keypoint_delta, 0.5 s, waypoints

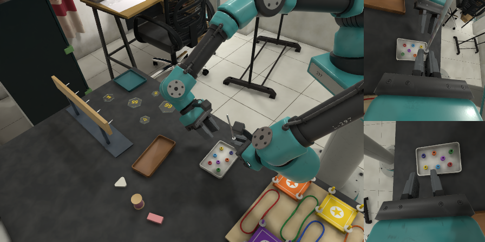R 36 667 562, 59 68 -43, -59 0 -81, 28. L 109 597 453, -48 54 69, 71 -22 67, 8. Camera 736, -6 73 68, 100 9 0

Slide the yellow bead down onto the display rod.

R500506496501496496500497497 L511508476483490497491478509
